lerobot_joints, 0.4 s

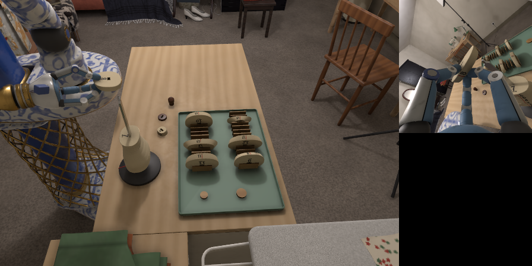R joints 87 24 -12 127 65 100 14, 251 -273 369, 94 33 -11, -5 -21 -98, 10, tips 0 -18 147, 6 8 143, -7 8 143. Torso joints 590. Base. Camera 475 -846 803, 5 66 -75, 100 -8 0
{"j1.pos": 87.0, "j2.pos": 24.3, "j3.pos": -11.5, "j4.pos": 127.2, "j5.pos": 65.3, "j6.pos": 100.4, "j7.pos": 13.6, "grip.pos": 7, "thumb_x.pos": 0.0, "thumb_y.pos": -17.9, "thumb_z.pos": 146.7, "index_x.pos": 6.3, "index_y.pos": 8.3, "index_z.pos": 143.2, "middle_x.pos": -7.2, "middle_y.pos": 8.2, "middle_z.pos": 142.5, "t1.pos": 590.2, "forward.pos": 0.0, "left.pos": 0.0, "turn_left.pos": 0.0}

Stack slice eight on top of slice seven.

{"j1.pos": 89.9, "j2.pos": 29.7, "j3.pos": -11.7, "j4.pos": 130.1, "j5.pos": 73.9, "j6.pos": 101.7, "j7.pos": 18.0, "grip.pos": 0, "thumb_x.pos": 0.0, "thumb_y.pos": -4.6, "thumb_z.pos": 140.5, "index_x.pos": 1.3, "index_y.pos": 0.1, "index_z.pos": 139.2, "middle_x.pos": -2.9, "middle_y.pos": 1.0, "middle_z.pos": 138.7, "t1.pos": 590.8, "forward.pos": 0.2, "left.pos": 0.1, "turn_left.pos": 0.0}
